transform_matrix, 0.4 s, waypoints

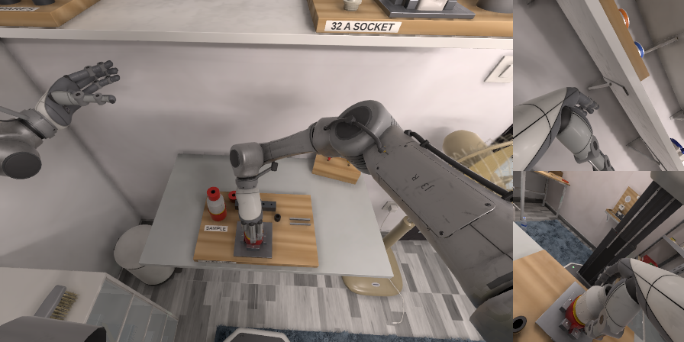R 475 56 132, 0 1 -100, -98 -21 0, 66, tips 12 10 134, 26 92 135, 7 92 135, -11 44 71. L 584 397 540, 43 -90 10, -90 -43 -3, 104, tips 9 10 133, 25 -112 135, 7 -113 135, -11 -113 131. Camera 133 13 818, 63 7 -77, 11 -99 0
right matrix: 0.206 -0.979 -0.001 0.475 -0.978 -0.206 0.012 0.056 -0.012 -0.002 -1.000 0.132; gripper: 0.066; thumb: 0.012 0.010 0.134; index: 0.026 0.092 0.135; middle: 0.007 0.092 0.135; ring: -0.011 0.044 0.071
left matrix: -0.072 -0.900 0.429 0.584 0.077 -0.434 -0.898 0.397 0.994 -0.032 0.100 0.540; gripper: 0.104; thumb: 0.009 0.010 0.133; index: 0.025 -0.112 0.135; middle: 0.007 -0.113 0.135; ring: -0.011 -0.113 0.131

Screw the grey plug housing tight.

right matrix: 0.913 -0.409 0.001 0.475 -0.409 -0.913 -0.001 0.057 0.001 0.001 -1.000 0.133; gripper: 0.062; thumb: 0.012 0.012 0.134; index: 0.026 0.088 0.135; middle: 0.007 0.089 0.135
left matrix: -0.073 -0.901 0.429 0.584 0.075 -0.434 -0.898 0.397 0.994 -0.033 0.099 0.540
